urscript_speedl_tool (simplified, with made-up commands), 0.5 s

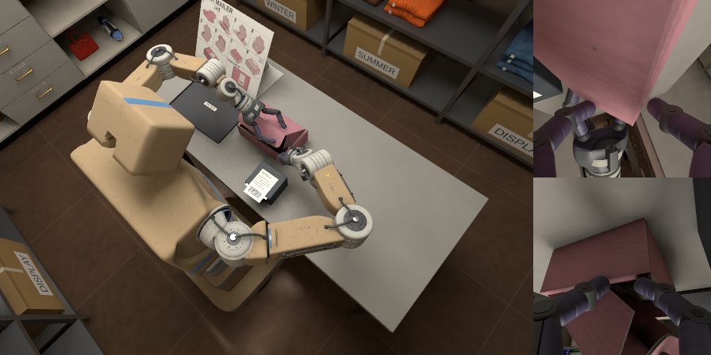R -11 1034 557, -23 78 58, -93 -1 -36, 22, tips 0 -20 146, 0 19 146. L -47 962 603, 69 64 -34, 63 -29 72, 48, tips 0 32 146, 0 -33 147. Base. Camera 1125, -8 91 40, 100 9 0

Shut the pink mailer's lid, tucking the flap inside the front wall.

right: speedl(in_tool([0.000, 0.001, 0.000, 0.00, 0.00, 0.00]), a=5)
right: rq_move(184)
right: set_thumb([0.000, 0.000, 0.000])
right: set_index([0.000, 0.000, 0.000])
left: speedl(in_tool([0.032, 0.012, 0.029, -0.07, -0.01, 0.08]), a=5)
left: rq_move(186)
left: set_thumb([0.000, 0.000, 0.000])
left: set_index([0.000, 0.005, 0.000])
set_base([0.000, 0.000, 0.000])
